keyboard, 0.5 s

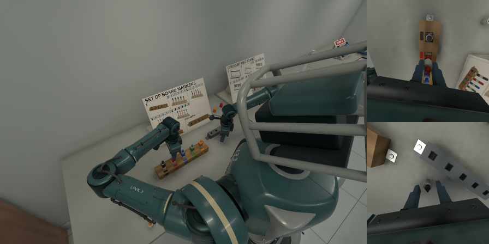R 236 774 643, 0 100 0, 19 0 98, 40. L -53 698 466, 0 100 -1, -41 1 91, 21. Base. Camera 811, 0 71 71, 100 0 0

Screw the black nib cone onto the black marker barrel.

R> d1 f13 x21 L> f7 e28 x3
